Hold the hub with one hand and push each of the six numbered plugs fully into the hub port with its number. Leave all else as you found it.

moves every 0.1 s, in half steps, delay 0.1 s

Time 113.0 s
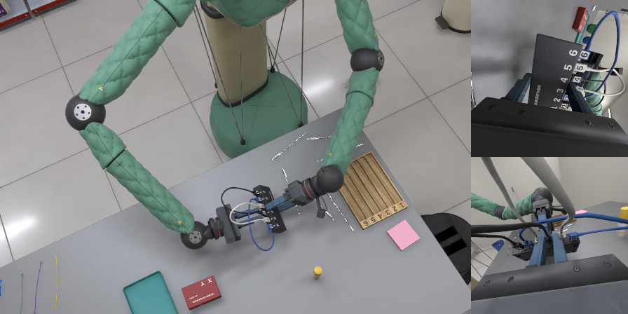C565 R493892376595507531531502405015e364830443 L501904383415546473457411483070e593890517

R502492506500500502500
hold
hold
hold
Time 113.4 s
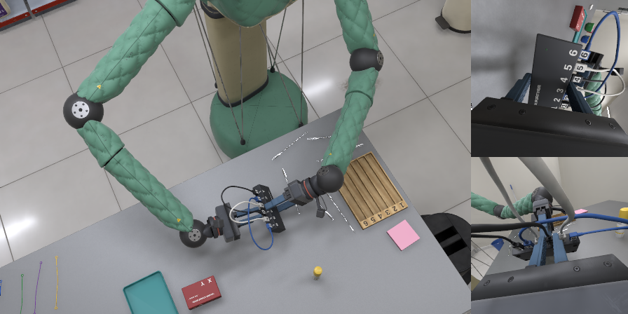C565 R492891376595509531531502405015e363829444 L501904383415545473458411484070e592890517

R502494506500500500510
R502494506500500500505
hold
hold
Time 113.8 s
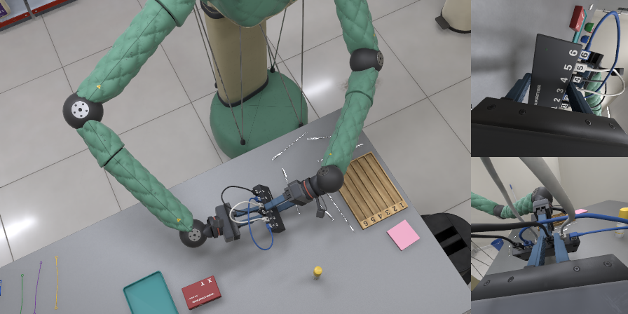C565 R492891376595509531531501405020e363829444 L501904383415545473458410484070e592890517

R500492504
R498484502502500498500
R500478502
R502480504
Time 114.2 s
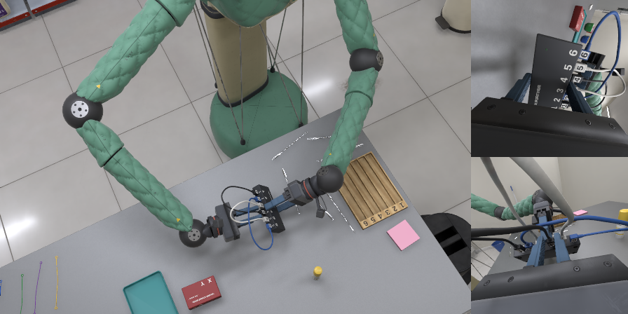C565 R492889376595508531531502405020e363828444 L501904383415544473458410484070e592890517

R502484504
R502490504
hold
hold
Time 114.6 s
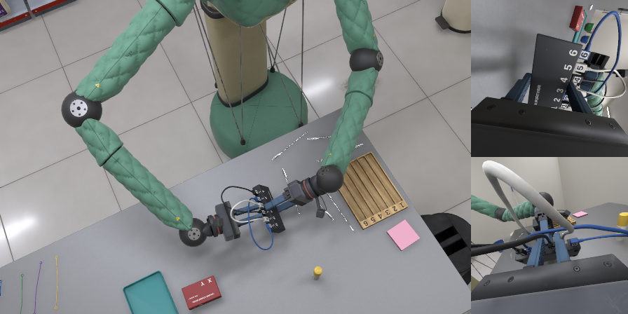C565 R493887376595508531531502405020e362827444 L501904383415545473458410484070e592890517

hold
hold
R500496504500500500480
hold
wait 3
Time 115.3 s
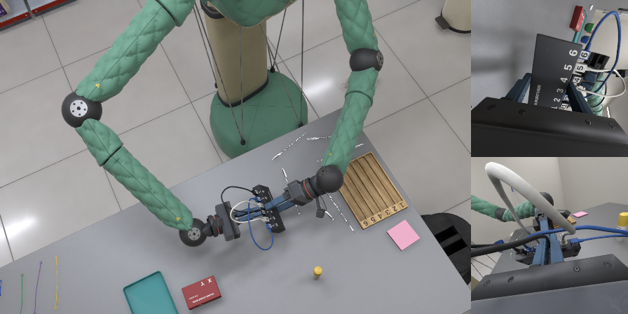C565 R493887376595508531531502405006e362827444 L501904383415545472458411484070e592890517

hold
R500496504500498502500
R504496504498498506500
R506498504496500512500
R510500506494500514500
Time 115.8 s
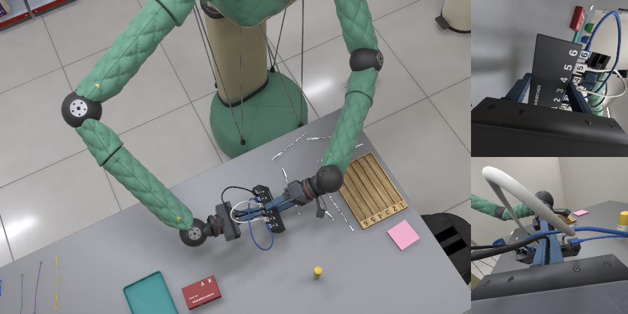C565 R493887376594511532532503405006e363827444 L501904383415545472458411484070e592890517

R510504506496500514500
R512512506
R512518508500498502500
R510520508502498500500
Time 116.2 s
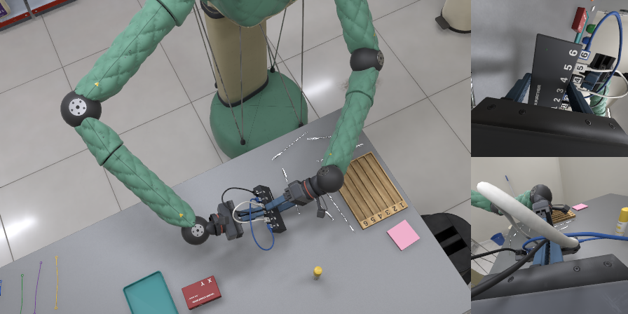C565 R495888376593518532532503405005e362826444 L502905383416546473457411483070e592890517

R510516508
R510512510498500508500
R512508512494500514500
R512504512
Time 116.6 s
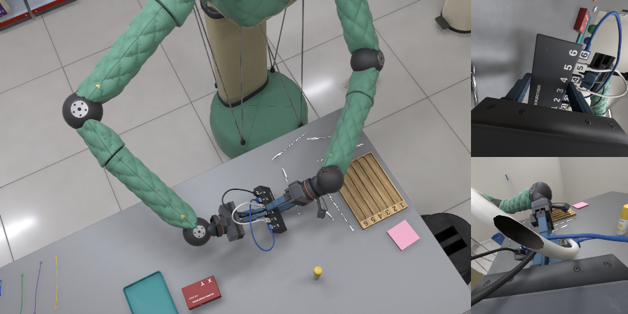C565 R495890376593520532532504405005e363827443 L502906383416547473456412482070e593890517

R508502510
R500490506500500500500
R492478504500500498500
R494480504
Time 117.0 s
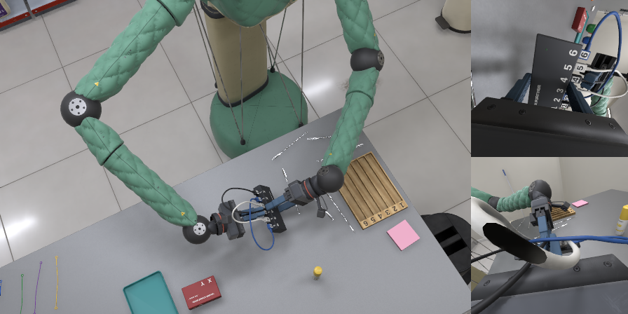C565 R495888377592523531532503405005e363825444 L501904383415545473458411484070e593890517

R498488504500500498500
hold
hold
R500494504500500500513
hold
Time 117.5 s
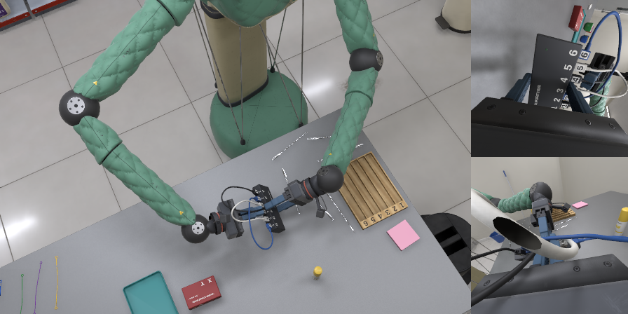C565 R494887377592523531531503405005e362824444 L501903383414544472459410485070e592890517

hold
hold
R494494500
R486492496
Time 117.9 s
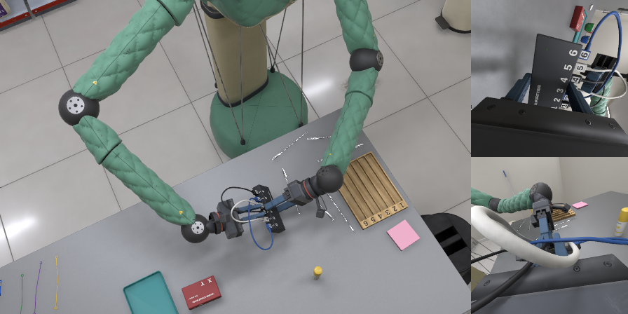C565 R494887377592523531531503405018e362824444 L501904383415545473458411484070e592890517

R468488493
R450484487
R429476476
R411470464e496486500 L500494504500500498500
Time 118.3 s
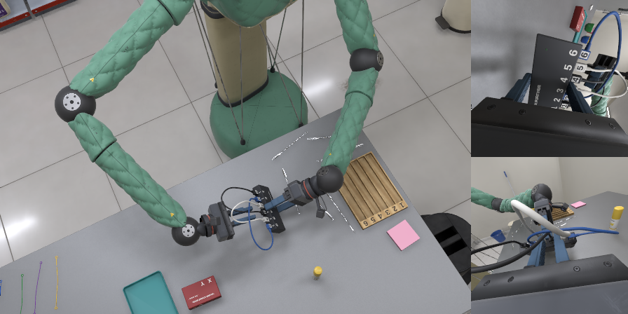C565 R486885374592522531531503405018e359822446 L501904383415545472458411484070e592890517

R401466456 L500494506504500486500
R399464452 L500494510507502472500
R401466454 L500496514513504456500
R405464454 L500498518517502444500
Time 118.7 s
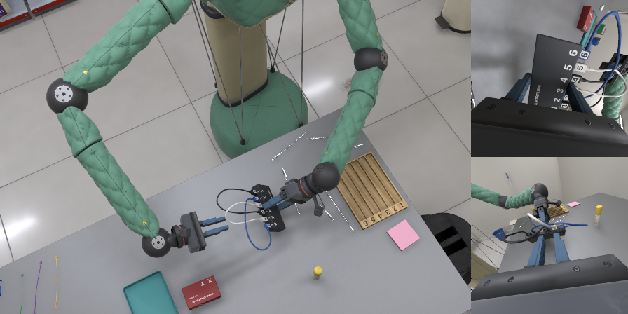C565 R464878363592522531531503405018e355816449 L501904384423558475445419481070e595886514

R413466456 L499498522519502436500e490402424
R421468460 L499500524520502432500e470398421
R431472466 L499504524522502431500e448400421
R437474467 L501508526522502431500e428408424
